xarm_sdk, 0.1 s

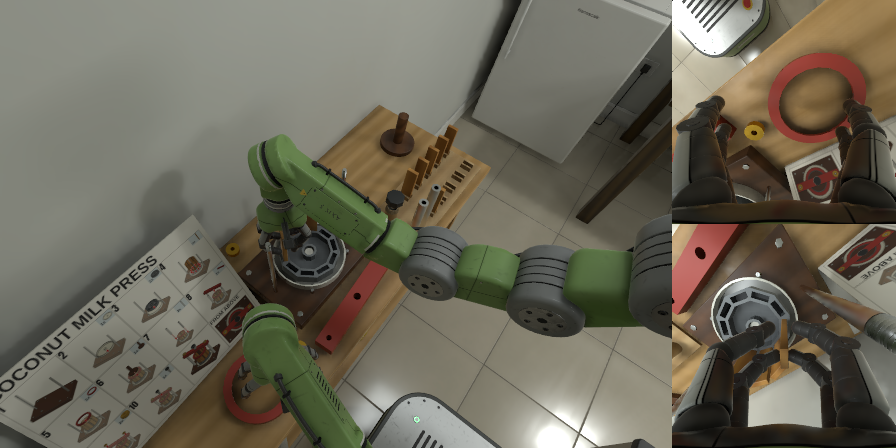R 622 -82 159, 0 0 -100, 59 81 0, 17, tips 19 -17 147, 18 17 146, -18 10 145, -18 -10 145. L 462 114 63, 0 0 -100, 58 81 0, 126, tips 18 74 147, 18 -74 146, -18 -74 147, -18 74 146. Base. Camera 293 222 928, 30 -45 -84, -78 -62 5
right.set_servo_cartesian([622.0, -81.5, 158.6, 179.8, -0.2, 143.9])
right.set_gripper_position(116)
right.move_thumb(18.7, -16.7, 146.6)
right.move_index(18.4, 16.5, 146.4)
right.move_middle(-18.4, 10.3, 144.8)
right.move_ring(-18.4, -10.3, 144.7)
left.set_servo_cartesian([462.1, 113.8, 62.9, -179.9, 0.0, 144.3])
left.set_gripper_position(850)
left.move_thumb(18.3, 73.8, 146.6)
left.move_index(18.4, -74.3, 146.3)
left.move_middle(-18.4, -74.3, 146.7)
left.move_ring(-18.4, 74.1, 146.3)
base.move(0.0, 0.0, 0.0)

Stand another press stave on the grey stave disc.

right.set_servo_cartesian([621.6, -81.5, 152.5, 179.7, -0.1, 143.9])
right.set_gripper_position(117)
right.move_thumb(18.6, -17.2, 147.3)
right.move_index(18.4, 17.0, 145.8)
right.move_middle(-18.4, -5.5, 137.0)
right.move_ring(-18.4, 5.4, 137.0)
left.set_servo_cartesian([461.9, 113.8, 63.0, -179.9, 0.0, 144.3])
left.move_thumb(18.3, 74.1, 146.7)
left.move_index(18.4, -74.3, 146.2)
left.move_middle(-18.4, -74.1, 146.1)
left.move_ring(-18.4, 74.2, 146.2)
base.move(-0.1, 0.0, 0.0)
